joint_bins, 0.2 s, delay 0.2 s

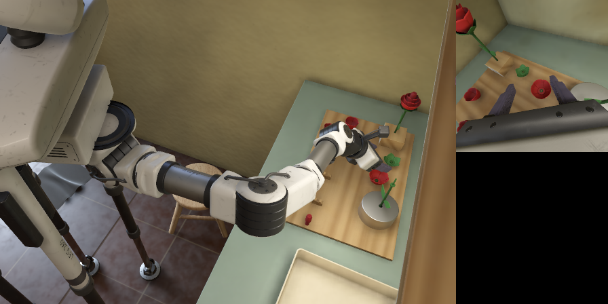R joints 30 102 -110 96 -130 41 73, 913 196 112, 71 26 -65, 35 -94 0, 70. Torso joints 611. Base. Camera 527 -522 998, -4 62 -78, 100 7 0

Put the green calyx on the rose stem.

108 121 120 92 166 110 84 163 129 128 128 128
